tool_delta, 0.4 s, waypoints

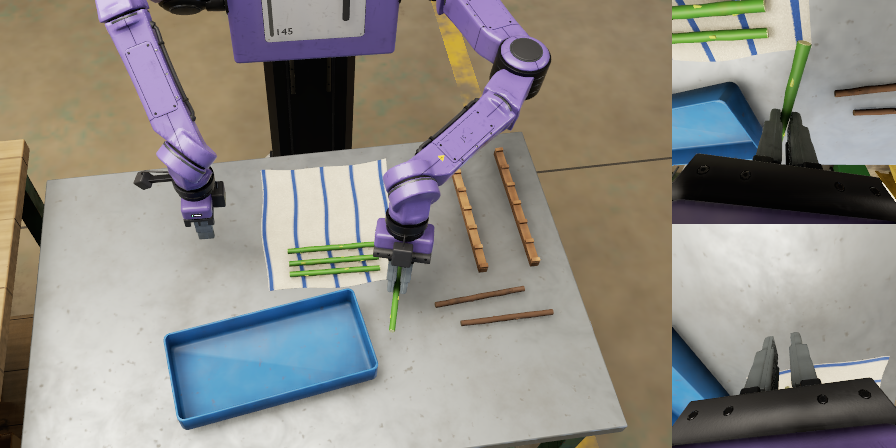R -229 1126 734, 1 100 0, -9 0 100, 18. L 116 1128 620, -4 95 -30, 99 0 -15, 11. Base. Camera 1209, 1 84 55, 100 -1 0

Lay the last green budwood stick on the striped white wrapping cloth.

R500501500 L556434479523500572489 B500500500
